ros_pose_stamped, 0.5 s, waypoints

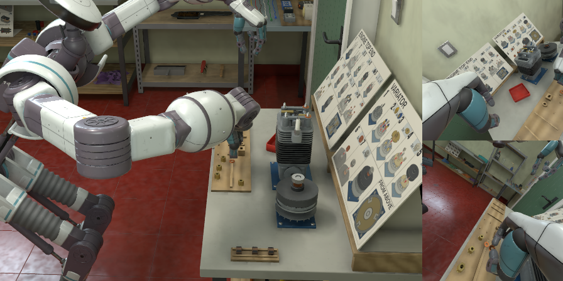R 670 -123 64, 0 3 -100, 3 100 3, 2, tips 24 41 133, 27 73 136, 9 55 84. L 719 197 286, 0 0 -100, -94 35 0, 11, tips 21 -36 153, 23 -80 155, 9 -54 93. Base. Camera 686 -1513 896, -5 87 -49, 100 5 -1
right_pose: {position: {x: 0.6700, y: -0.1234, z: 0.0641}, orientation: {x: -0.015, y: -1.000, z: -0.017, w: 0.000}}
right_gripper: {position: 0.0021}
right_thumb: {thumb_x: 0.0238, thumb_y: 0.0413, thumb_z: 0.1330}
right_index: {index_x: 0.0267, index_y: 0.0729, index_z: 0.1356}
right_middle: {middle_x: 0.0087, middle_y: 0.0547, middle_z: 0.0835}
left_pose: {position: {x: 0.7187, y: 0.1971, z: 0.2861}, orientation: {x: 0.571, y: -0.821, z: 0.001, w: 0.001}}
left_gripper: {position: 0.0107}
left_thumb: {thumb_x: 0.0212, thumb_y: -0.0360, thumb_z: 0.1530}
left_index: {index_x: 0.0231, index_y: -0.0799, index_z: 0.1547}
left_middle: {middle_x: 0.0089, middle_y: -0.0542, middle_z: 0.0925}
base: {forward: 0.0000, left: 0.0000, turn_left: 0.000}

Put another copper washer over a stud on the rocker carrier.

right_pose: {position: {x: 0.7085, y: -0.1198, z: 0.2610}, orientation: {x: -0.113, y: -0.993, z: -0.015, w: -0.004}}
right_gripper: {position: 0.0007}
right_thumb: {thumb_x: 0.0240, thumb_y: 0.0435, thumb_z: 0.1320}
right_index: {index_x: 0.0268, index_y: 0.0702, index_z: 0.1344}
right_middle: {middle_x: 0.0087, middle_y: 0.0547, middle_z: 0.0838}
left_pose: {position: {x: 0.7185, y: 0.1971, z: 0.2863}, orientation: {x: 0.571, y: -0.821, z: 0.001, w: 0.000}}
left_gripper: {position: 0.0105}
left_thumb: {thumb_x: 0.0209, thumb_y: -0.0358, thumb_z: 0.1532}
left_index: {index_x: 0.0228, index_y: -0.0803, index_z: 0.1548}
left_middle: {middle_x: 0.0089, middle_y: -0.0541, middle_z: 0.0926}
